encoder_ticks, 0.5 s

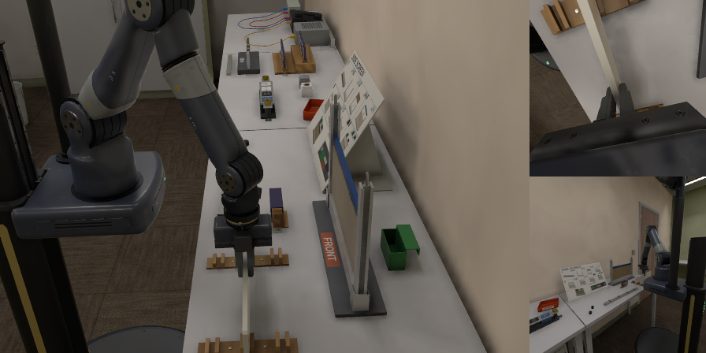R joints 36 47 102 0 31 54, 380 -233 86, 0 0 -100, 100 1 0, 9. Torso joints 586. Base. Camera 425 -1127 801, 0 87 -49, 100 -2 -4
2458,2583,3203,2044,2406,2662,9,586,0,0,2048

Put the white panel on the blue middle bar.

2394,2469,3153,2045,2570,2725,0,586,0,0,2048
